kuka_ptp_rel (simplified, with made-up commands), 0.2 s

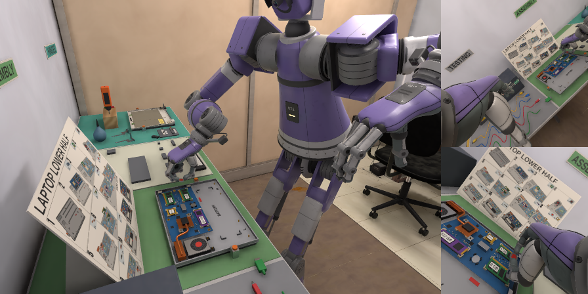R joints 49 40 -63 127 0 -91 77, 422 -116 70, 13 -2 -99, 98 -18 13, 6, tips 18 31 108, 18 59 109, 6 44 65, -10 42 57. L joints 86 116 -58 127 112 -55 -14, 324 381 316, 0 0 -100, -90 44 0, 96, tips 15 12 123, 21 -106 124, 4 -106 125, -13 -107 122. Torso joints 476. Base. Camera 750 538 528, -54 -72 -43, -80 60 -1

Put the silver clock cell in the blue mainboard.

R: PTP_REL {A1 -0.09, A2 -8.58, A3 -3.69, A4 -5.46, A5 -6.48, A6 -4.33, A7 3.02}
R: GRIP(0.0)
L: PTP_REL {A1 0.09, A2 0.08, A3 0.12, A4 0.04, A5 0.10, A6 -0.08, A7 0.00}
